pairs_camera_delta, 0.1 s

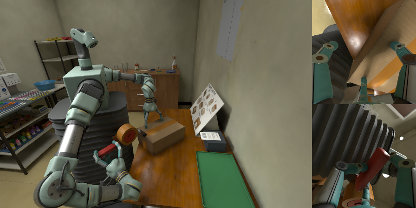R -261 252 733, -68 -45 59, 11 -85 -52, 64, tips 0 3 133, 43 30 146, -52 39 146. L -35 119 1007, 5 91 41, 99 -9 9, 136, tips 0 76 146, 65 -38 147, -66 -39 147. Base. Camera 662, -3 -90 -44

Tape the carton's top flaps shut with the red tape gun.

R: position x=+3 y=+6 z=+7 rotation rx=+2.3 ry=+0.3 rz=-2.2 grip=-15 thumb thumb_x=+0 thumb_y=+17 thumb_z=-16 index index_x=-4 index_y=-15 index_z=-1 middle middle_x=+1 middle_y=-15 middle_z=+1 | L: position x=-2 y=+6 z=+5 rotation rx=+1.4 ry=-0.3 rz=+1.0 grip=-15 thumb thumb_x=+0 thumb_y=-6 thumb_z=+1 index index_x=-1 index_y=+0 index_z=+0 middle middle_x=+14 middle_y=+5 middle_z=+3 | base forward=+0 left=+0 turn_left=+0.0
